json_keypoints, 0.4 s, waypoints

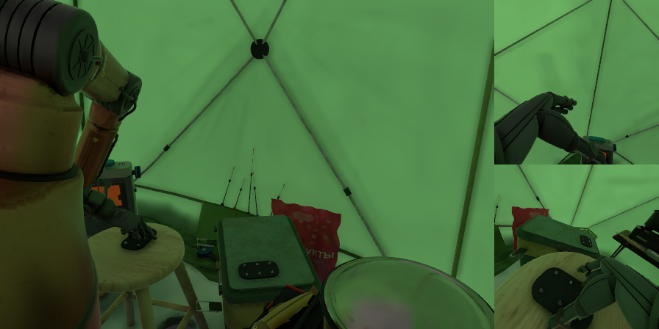R 402 -331 468, 30 -30 -91, -71 -70 0, 60, tips 13 -11 103, 13 87 105, 5 37 62, -8 33 55. L 527 -7 952, 46 -76 -45, -87 -30 -39, 81, tips 13 10 103, 18 -89 104, 3 -89 105, -11 -90 102. Camera -533 -167 1024, 82 -45 -36, -48 -88 0
{"right": {"points": [366.8, -294.8, 576.9, 430.5, -302.5, 468.0, 374.0, -358.7, 468.0], "thumb": [12.6, -10.6, 103.2], "index": [13.1, 86.7, 104.6], "middle": [5.0, 36.8, 62.1], "ring": [-8.5, 33.5, 55.4]}, "left": {"points": [471.2, 84.2, 1005.9, 482.9, -22.3, 932.0, 570.5, 7.6, 971.5], "thumb": [12.6, 10.3, 103.3], "index": [17.8, -89.0, 104.3], "middle": [3.3, -89.5, 105.3], "ring": [-10.6, -90.1, 102.1]}}

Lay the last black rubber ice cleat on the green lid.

{"right": {"points": [367.3, -297.9, 567.6, 430.2, -305.1, 458.2, 374.2, -361.3, 458.5], "thumb": [11.9, -10.3, 102.9], "index": [13.0, 89.2, 103.6], "middle": [5.0, 36.5, 61.9], "ring": [-8.5, 33.5, 55.5]}, "left": {"points": [471.1, 84.3, 1006.0, 482.8, -22.2, 932.1, 570.4, 7.7, 971.6]}}
